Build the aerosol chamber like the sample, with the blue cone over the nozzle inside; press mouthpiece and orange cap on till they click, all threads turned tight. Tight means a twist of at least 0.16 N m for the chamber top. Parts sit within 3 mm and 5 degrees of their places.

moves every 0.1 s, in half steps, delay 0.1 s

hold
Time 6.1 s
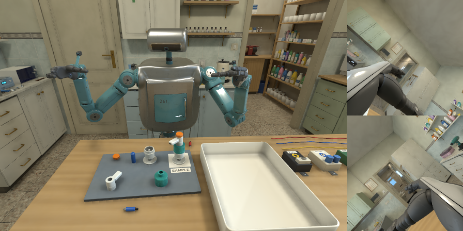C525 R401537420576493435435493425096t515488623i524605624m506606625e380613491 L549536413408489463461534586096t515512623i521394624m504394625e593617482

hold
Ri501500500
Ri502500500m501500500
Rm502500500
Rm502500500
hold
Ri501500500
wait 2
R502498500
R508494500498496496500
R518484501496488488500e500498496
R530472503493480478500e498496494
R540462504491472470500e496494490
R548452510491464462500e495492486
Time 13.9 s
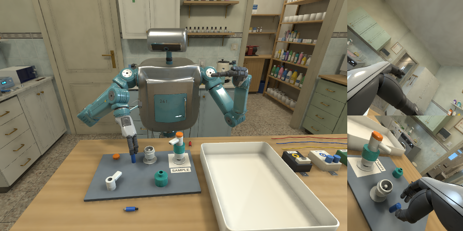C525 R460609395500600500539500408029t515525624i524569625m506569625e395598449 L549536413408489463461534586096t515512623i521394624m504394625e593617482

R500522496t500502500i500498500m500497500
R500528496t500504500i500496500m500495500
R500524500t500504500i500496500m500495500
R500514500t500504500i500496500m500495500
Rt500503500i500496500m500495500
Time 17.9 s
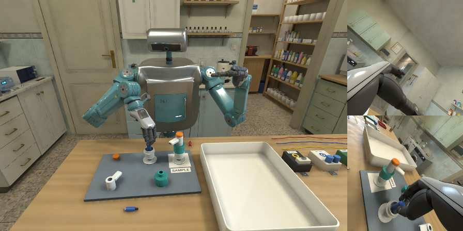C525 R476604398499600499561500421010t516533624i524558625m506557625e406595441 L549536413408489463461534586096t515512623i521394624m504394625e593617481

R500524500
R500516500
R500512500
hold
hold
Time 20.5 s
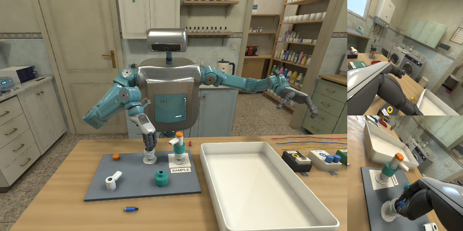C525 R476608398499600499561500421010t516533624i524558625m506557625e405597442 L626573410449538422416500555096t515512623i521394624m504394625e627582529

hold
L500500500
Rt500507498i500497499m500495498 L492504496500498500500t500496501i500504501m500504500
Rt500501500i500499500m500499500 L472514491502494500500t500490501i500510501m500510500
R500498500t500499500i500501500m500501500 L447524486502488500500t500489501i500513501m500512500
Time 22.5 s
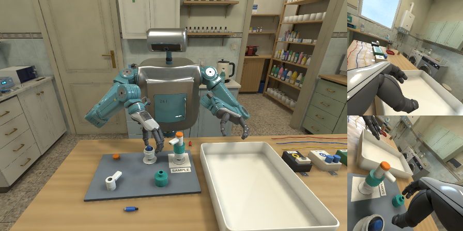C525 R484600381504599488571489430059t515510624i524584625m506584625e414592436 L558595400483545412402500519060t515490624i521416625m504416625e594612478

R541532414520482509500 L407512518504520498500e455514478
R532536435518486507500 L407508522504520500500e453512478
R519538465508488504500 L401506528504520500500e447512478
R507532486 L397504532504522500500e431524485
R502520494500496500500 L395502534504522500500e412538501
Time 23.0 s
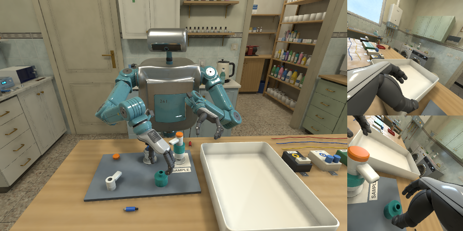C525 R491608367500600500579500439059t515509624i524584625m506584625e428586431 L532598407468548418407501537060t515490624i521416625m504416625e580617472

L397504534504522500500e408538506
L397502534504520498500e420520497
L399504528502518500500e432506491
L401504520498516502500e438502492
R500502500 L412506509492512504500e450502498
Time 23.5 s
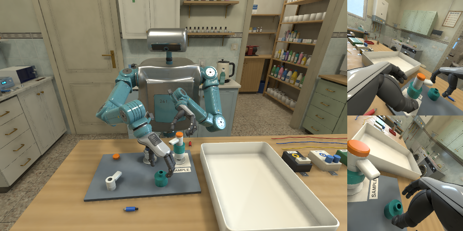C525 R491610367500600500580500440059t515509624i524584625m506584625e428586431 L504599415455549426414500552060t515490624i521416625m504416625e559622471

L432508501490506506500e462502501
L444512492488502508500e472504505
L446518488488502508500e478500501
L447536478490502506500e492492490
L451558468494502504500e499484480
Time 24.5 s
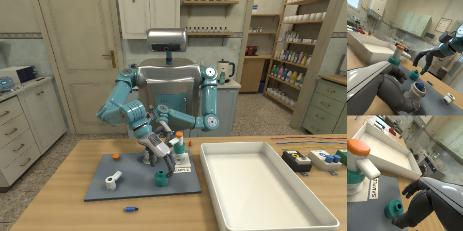C525 R491610367500600500580500440059t515509624i524584625m506584625e428587431 L482614407450537422416501554060t515490624i521416625m504416625e552620469

hold
hold
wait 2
R500518500
R500536498t500504500i500497500m500497500
R500544498t500506500i500495500m500495500
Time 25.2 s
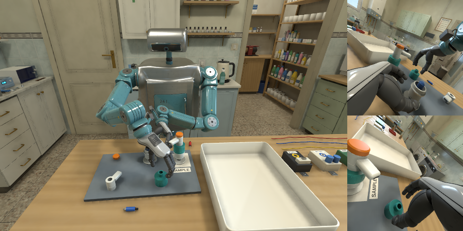C525 R491612367500600500580500440059t515509624i524584625m506584625e428588431 L482615407450537422416500554060t515490624i521416625m504416625e552620469

R500540500t500506500i500495500m500495500
R500524502t500505500i500495500m500495500
R500510500t500504500i500495500m500495500
Rt500504500i500495500m500495500
Rt500504500i500495500m500495500
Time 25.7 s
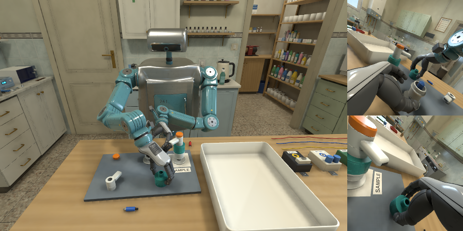C525 R491619367500600500580500440044t515517624i524576625m506576626e428591433 L482615407450537422416500554060t515490624i521416625m504416625e552620469

Rt500503500i499499500m500498500
Rt501512498i499496499m500495498
Rt501520496i499492498m500492497
Rt501521495i499491498m500491497
Rt501522495i499489498m500489497
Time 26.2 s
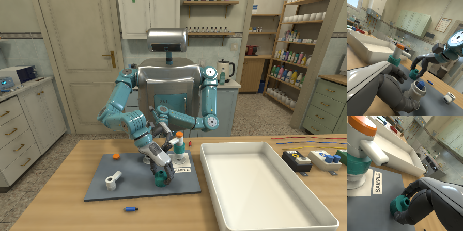C525 R491619367500600500580500440041t515519624i524574625m506574625e428591433 L482615407450537422416500554060t515490624i521416625m504416625e552620469

R500490500500496500500t502526493i499486497m499487496 L498504494e502494494
R500472500500490500500t502527493m499486496 L491508484e499482482
R496458510496474498500i498486497 L487510476e497474474
R489456526488454496500 L483512473e493472470
R480458541480438495500 L483514475t500495500i500505500m500505500e491476476
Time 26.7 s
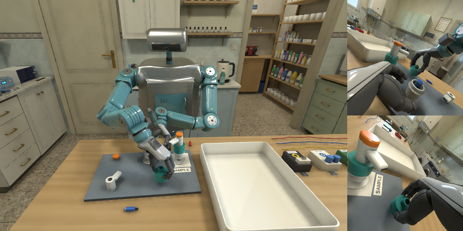C525 R490612369501600496590497456040t515519624i524574625m506574625e426588432 L480617402450537422416501554060t515490624i521416625m504416625e551615464

R476460549472432495500 L485512477
R474460553472432499500 L489506482t500495500i500505500m500505500
R476462553480432505500 Lt500496500i500505500m500505500
R476464551492432510500 Lt499496500i500505500m500505500
R476466551505430516500 Lt499496500i500505500m500505500
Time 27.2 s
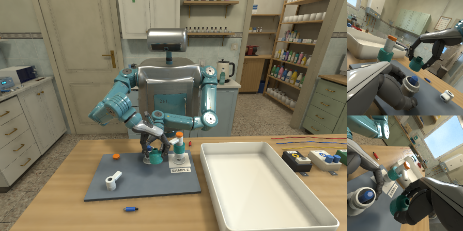C525 R484601382508598480599495516040t515519624i524574625m506574625e418587433 L477618399450537422416500554045t515484624i521423625m504424625e549613463

R476470551517430517500 L500502500t500496500i500505500m500505500
R476472553525430519500e531432477 Lt500496500i500504500m500505500
R476476551523432517500e523428481 Lt500496500i500504500m500505500
R476482547514434511500e512436488 Lt500501500i500504500m500501500
R483498535508446506500e508458494 L500504500t500496499i500502500m500502499
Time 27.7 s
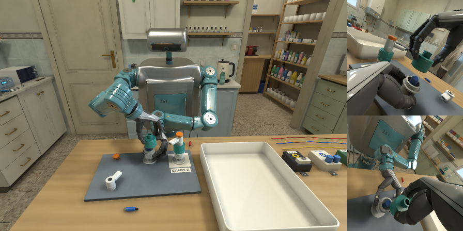C525 R478595396501600498570501571040t515519624i524574625m506574625e423571428 L477618399450537422416501554037t515481625i521429625m504429626e549614463

R491516516504466504500e506478496 Lt501484497i500507498m500505498
R498522504502482502500e504490498 L500504500t502474493i499513496m500508497
R500516500502492500500e502492498 Lt502472492i499516495m500509497
Re500494500 Lt501472492m500510497
R500502500 Lt501473492i499517495
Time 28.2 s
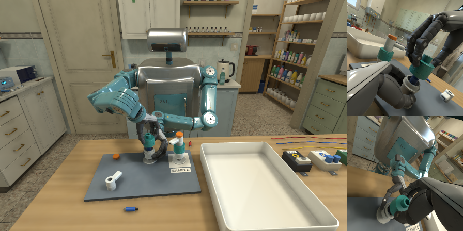C525 R476598398500600500557500582040t515519624i524574625m506574625e424568428 L477619399450537422416500554033t516478624i521430625m504430625e549614463

hold
hold
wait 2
R500504500500500502500
R500510500e496496500
R500516500e494496500
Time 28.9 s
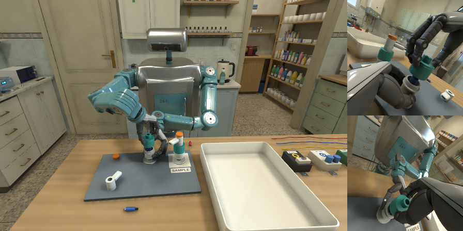C525 R476599398499600500557500582040t515519624i524574625m506574625e423568428 L477619399450537422416500554033t516478624i521430625m503430625e549614463

R500520500e492500500
R500520500
R500516500t501526493m501487496
R500514500
R500512500
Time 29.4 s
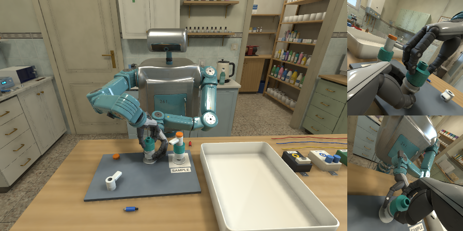C525 R476604398499600500557500582040t515519624i524574625m506574625e422569428 L477619399450537422416500554033t516478624i521430625m503430625e549614463

R500510498 Lt500473492
R500508500
hold
hold
R500502498500524500500
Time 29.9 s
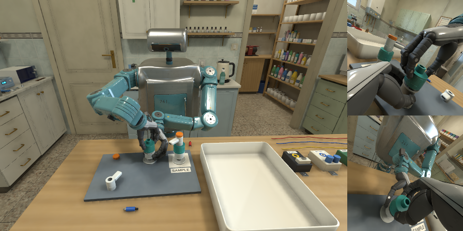C525 R476605398499600500557500582040t515519624i524574625m507574625e422570428 L477619399450537422416500554033t516478624i521430625m503430625e549614463

R500502498500550500500
R498502500500578500500
R500502500500598502500e409510532
R500502498500608500500
R500504498500610500500
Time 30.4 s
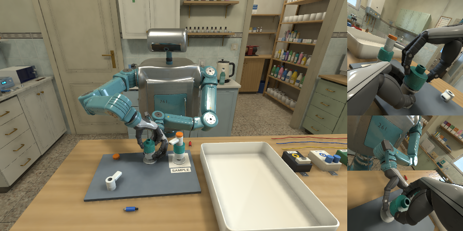C525 R477605398498600501594502535040t514519624i524574625m507574625e404572434 L477619399450537422416500554033t515478624i521430625m503430625e549614463

R498504498500610500500
R498502500500608500500 Lt499474492
R500502500500606498500
R500504500500606500500t504526493m499487496e486482507
R500504500500606500500
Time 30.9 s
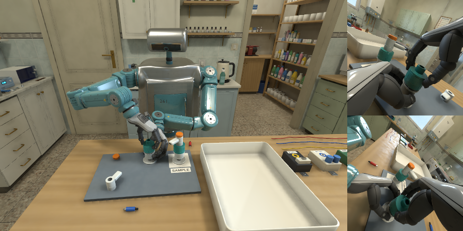C525 R477606398500600502582501443040t514519624i524573625m507574625e392570441 L477619399450537422416500554033t515478624i521430625m503430625e549614463

R500504498500608500500
R500502498500608500500
R500502500500608502500
R502504500500608502500e586492459
R502504500500610502500e591466462
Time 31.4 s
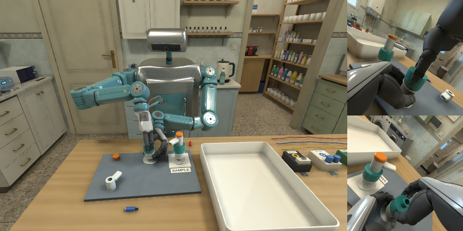C525 R477606398501600501499501400040t515519624i524573625m506574625e406568433 L477619399450537422416500554033t515478624i521430625m503430625e549614463

R502504500500610502500e595438468
R500504500500606502500e591426478
R500502498500590502500e578432489
R500502498502570502500e560442498
R500502500502542502500
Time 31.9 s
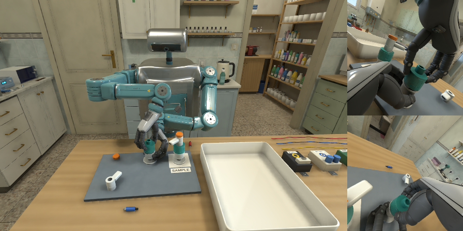C525 R477606398501600499422501438040t514519624i524573625m506574625e426552428 L477619399450537422416500554033t515478624i521430625m503430625e549614463

hold
L500502500500500500500
hold
hold
R500500498t502515497i499493499m500493498e500488502
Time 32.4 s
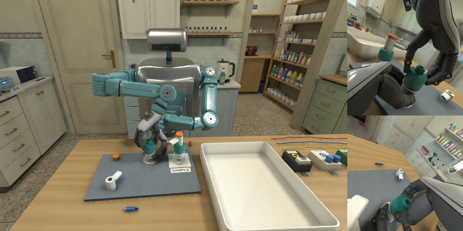C525 R477606398501600500415500448040t515519624i524573625m506574625e428551428 L477619399449537422416500554033t515478624i521430625m503430625e549614463

Rt500501500i500499500m500499500e502486502
Rt500499500i500501500m500501500e504486502
R500500500500496500500t500499500i500502500m500502500e500480504
R500500500500476500500t500499500i500502500m500502500e486476507
R500500500500452500500t500498500i500503500m500503500
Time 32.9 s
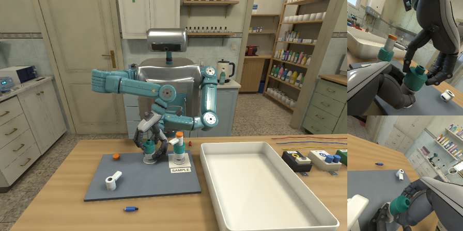C525 R477606398501600500418500442045t514516624i524575625m506576625e428546429 L477619399449537422416500554033t515478624i521430625m503430625e549614463

R500500500500424500500t500494500i500506500m500507500e444484512
R500500500502404500500m500506500
R500498500502394500500t501497500i500504500m500503500
R498500500500392498500e403506532
R498500500500392498500
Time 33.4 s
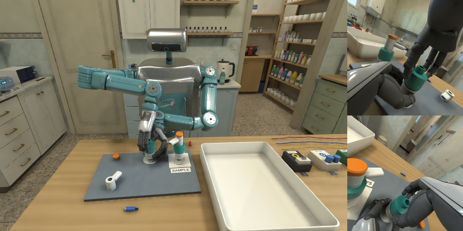C525 R477606398500600501488501401056t515511624i524582625m506582625e408545434 L477619399449537422416500554033t515478624i521430625m503430625e549614463

R500500500500394498500
R500500500500398498500
R498500500500404500500e449516528
R498500498502408500500t500501500
R500500498502412500500
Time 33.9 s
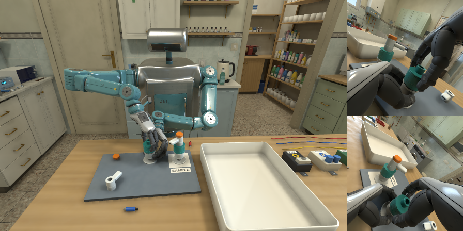C525 R476606398499600501571502430056t515511624i524582625m506582625e392550442 L477619399450537422416500554033t515478624i521430625m503430625e549614463

R500500498500412498500
R500500498500410498500e513552483
R500502498500406500500
R500502500500400500500
R500500500500396500500t500502500i500498500m500498500
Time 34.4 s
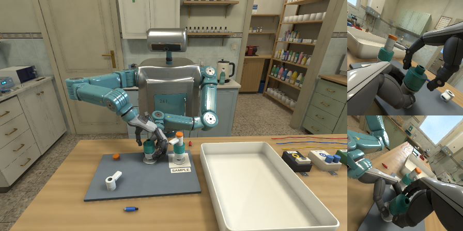C525 R476606398499600501600501505055t515512624i524582625m506582625e397560437 L477619399450537422416500554033t515478624i521430625m503430625e549614463

R500500502500408498500t500505500i500495500m500495500
R502500500500430500500t500505500 Lt498474492m501510497
R500500500498460500500t500505500i500495500m500495500
R500500500498484500500t500504500i500495500m500495500
Rt500504500i500495500m500495500
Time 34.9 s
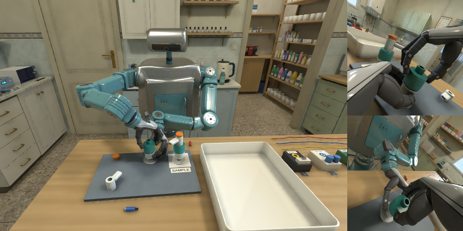C525 R476605398500600500584500555044t515517624i524576625m506576625e409563431 L477619399449537422416500554033t514478624i521430625m504430625e549614463

R500502498500504502500t500503500i499499500m500499500
R500504498500522502500t501513498i499495499m500495498e482492507
R498504498500546500500t501523495i498490498m500490497
R498504500500574500500t502525493i499488497m500488496
R500504500500596500500t502526493i498486497m500486496
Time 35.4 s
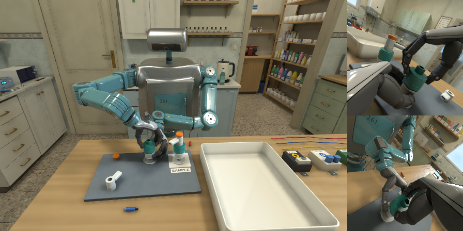C525 R476606398499600501596501527040t515520624i524575625m506575625e402562435 L477619399449537422416500554033t514478624i521430625m504430625e549614463

R500502500500602500500e437474536
R500502500500598500500
R500502500500594500500
R500502500500592498500
R500504500500592500500
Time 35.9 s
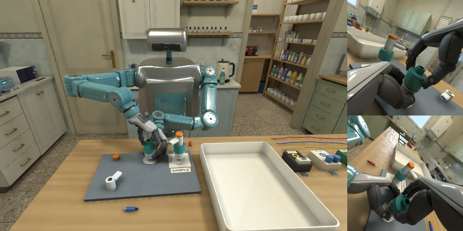C525 R476606398499600501582501443040t515520624i524574625m506574625e391555442 L477619399449537422416500554033t514478624i521430625m504430625e549614463

R500504498500596500500e520494487
R502502498500602500500
R500502498500606500500
R500502498500608500500
R500504498500610500500e593482460
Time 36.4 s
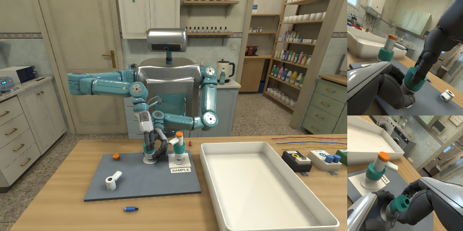C525 R477606398501600501506501400040t515519624i524574625m506574625e402553435 L477619399449537422416500554033t514478624i521430625m504430625e549614463

R500504498500610502500
R500504498502610502500e601472474
R500504498502606502500e602454486
R500502500500588502500e586442499
R500502500500566502500e570454503
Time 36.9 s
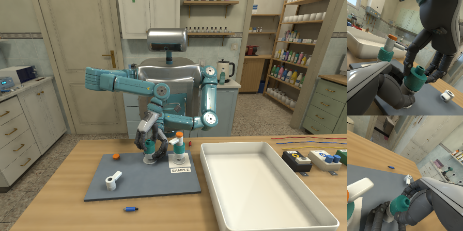C525 R477606398501600500424501435040t514519624i524574625m506574625e426543430 L477619399449537422416500554033t514478624i521430625m504430625e549614463

R500502498502538502500
hold
Lt500474493
R500502500500500500500
Rt505527493i499488498m499488497
